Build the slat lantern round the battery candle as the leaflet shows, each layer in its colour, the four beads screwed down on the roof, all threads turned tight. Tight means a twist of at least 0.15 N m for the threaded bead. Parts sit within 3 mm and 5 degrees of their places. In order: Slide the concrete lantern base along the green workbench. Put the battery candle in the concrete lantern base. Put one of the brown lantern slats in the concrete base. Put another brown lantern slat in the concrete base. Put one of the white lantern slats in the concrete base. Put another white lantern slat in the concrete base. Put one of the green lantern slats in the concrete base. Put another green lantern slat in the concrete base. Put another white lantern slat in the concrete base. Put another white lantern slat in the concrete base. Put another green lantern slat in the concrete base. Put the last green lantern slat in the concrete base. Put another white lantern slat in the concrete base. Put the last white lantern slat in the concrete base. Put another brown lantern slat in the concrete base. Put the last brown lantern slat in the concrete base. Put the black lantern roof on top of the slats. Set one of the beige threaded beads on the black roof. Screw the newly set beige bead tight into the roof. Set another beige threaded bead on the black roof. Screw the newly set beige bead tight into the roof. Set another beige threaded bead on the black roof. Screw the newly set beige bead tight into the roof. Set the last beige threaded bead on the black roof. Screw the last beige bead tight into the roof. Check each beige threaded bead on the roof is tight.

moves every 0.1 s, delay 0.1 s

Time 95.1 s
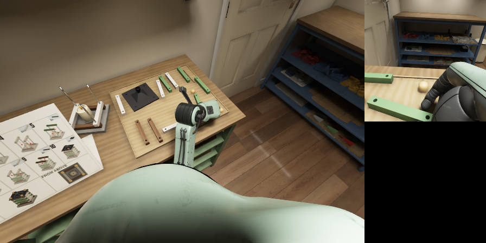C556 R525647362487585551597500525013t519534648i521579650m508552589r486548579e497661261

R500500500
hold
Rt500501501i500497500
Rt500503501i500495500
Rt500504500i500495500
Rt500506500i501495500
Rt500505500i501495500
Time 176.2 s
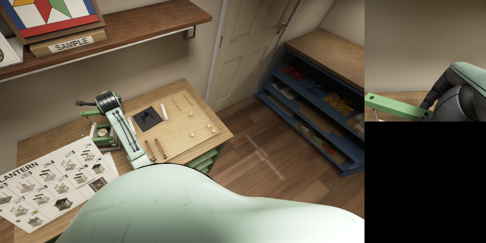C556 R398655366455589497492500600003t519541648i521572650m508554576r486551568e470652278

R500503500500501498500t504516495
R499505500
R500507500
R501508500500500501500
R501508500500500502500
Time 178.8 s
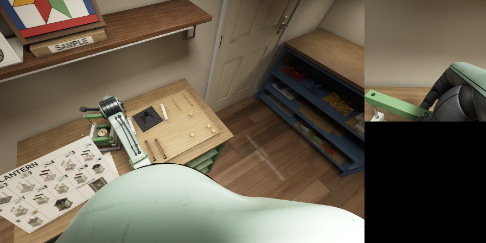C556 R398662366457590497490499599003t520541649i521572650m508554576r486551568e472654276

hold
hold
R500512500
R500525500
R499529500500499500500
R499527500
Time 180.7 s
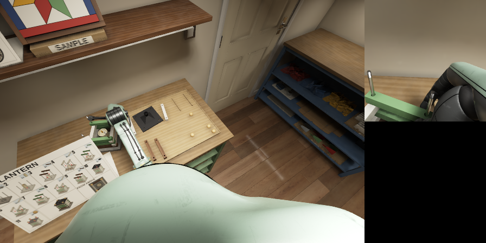C556 R397678366457590497489499599009t520537649i521575651m508554576r486551568e475656271

Rt500497500i500503500m500499508r500499506
Ri500501500m500496507r500499507
R502492500m500499507r500499506
R504479500m500500506r500499505
R506467501
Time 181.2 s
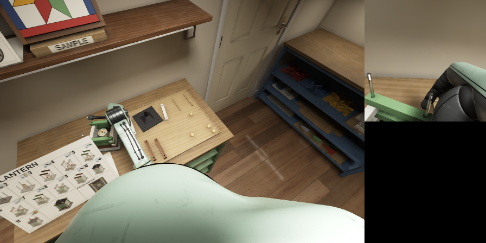C556 R398673366457590497489498599013t520534649i521579650m508552587r487549578e475656272

R506458501
R508458502499502500500
R514465504499506500500
R522481506499510500500
R529500507499515499500
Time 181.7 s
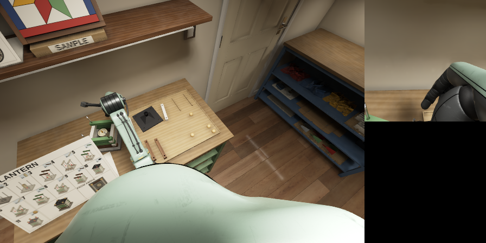C556 R406655368456590500498499600013t520534649i521579650m508552589r487549579e473653277

R533512508500517499500
R533515509500518500500
R533515509500518500500
R532515509500518499500
R532516509500518499500
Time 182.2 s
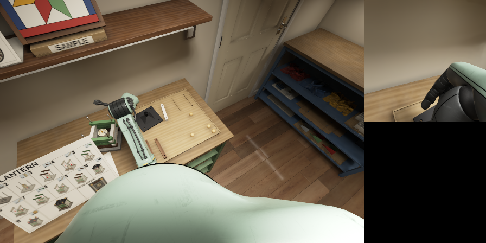C556 R422661373458590513528499596013t520534649i521579650m508552589r487549579e477656272

R532515509500518499500
R532515508499518499500
R532515509500518499500
R532515509500518499500
R532515509500518500500
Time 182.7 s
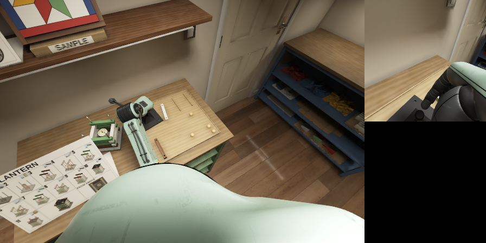C556 R442670379466590527562500578013t520534649i521579650m508552589r487549579e481658269

R532515509500518500500
R531515509500517499500
R531515509500517499500
R532515509499518499500
R531515509499518499500
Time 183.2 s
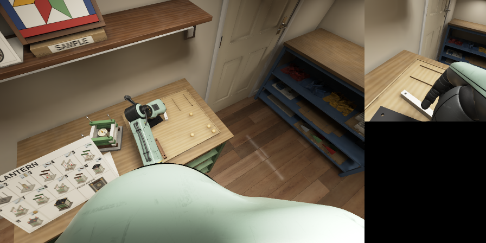C556 R459678384476590535583500556013t520534649i521579650m508552589r487549579e482658269

R531515510500518500500
R527519508500515500500
R518526505500511499500
R509523503500506499500
R503510501
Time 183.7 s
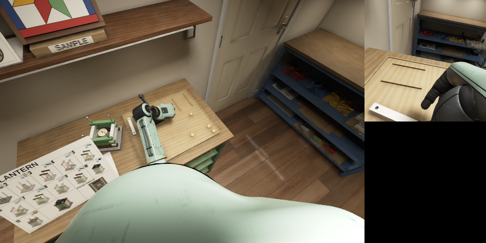C556 R473690389487591540595500531013t520534649i521579650m508552589r487549579e483656274

hold
hold
hold
R500509500
R499519500
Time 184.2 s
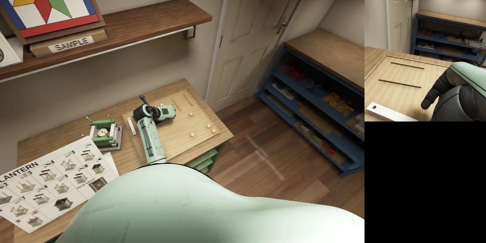C556 R473691389487591540595500531013t520534649i521579650m508552589r487549579e483656274

R499522499
R499519499
R500511499
hold
R500501500t499499500
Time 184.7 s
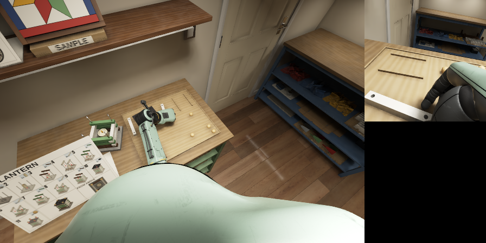C556 R473700389487591540595500531012t520535648i521579650m508552589r487549579e483657272

R500501500
Rt499501500i500498500
Rt499504500i500495500
Ri500494500
Rt500504500i501494500
Rt500504500i501494500
Rt500502500i500496499
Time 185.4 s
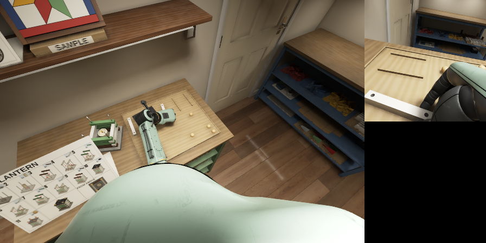C556 R473700389487591540595500531005t520538649i521573651m508552589r487549579e483657272

Rt500508498i501491497m500500498r500500498
Rt501514495i502486494m500500496r500500496
R500497500500499500500t502516494i503485494
R498483499500498500500t502517495i503484495m500500496r500500497
R496468499500495500500m500500496r500500497
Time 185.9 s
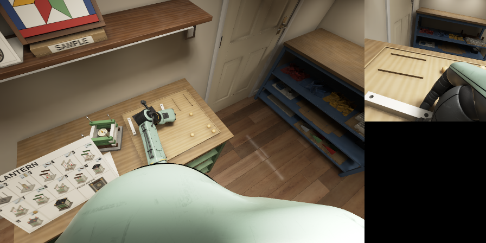C556 R473699389487591540595500532003t519540648i522571650m508552586r487549575e483657272

R491463498501489500500m500500496r500500497
R487466496500484500500i502483494m500500496r500501497
R485472495500482500500m500500496r500501497
R485478496500481501500
R485482496500481501500m500501497r500501497
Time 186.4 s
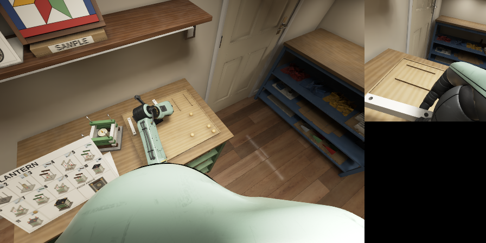C556 R466681387477591535583500555003t519540648i521571650m508553579r487550571e485658269

R485483496501482501500
R485483496501481501500
R485483496500481500500t503516495m500501499r500501499
R484484496500481500500
R484485496500482501500
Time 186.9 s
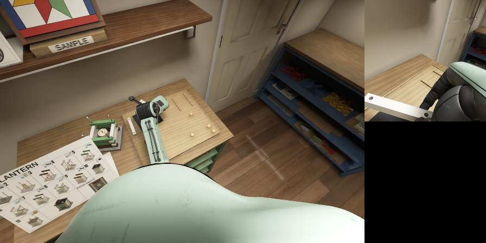C556 R457671384466591525558500582004t519540648i521571650m508554576r486551568e486658269

R485486497500482501500
R485488497500481501500
R484489496500481501500
R484490496500481501500
R484491496500481501500
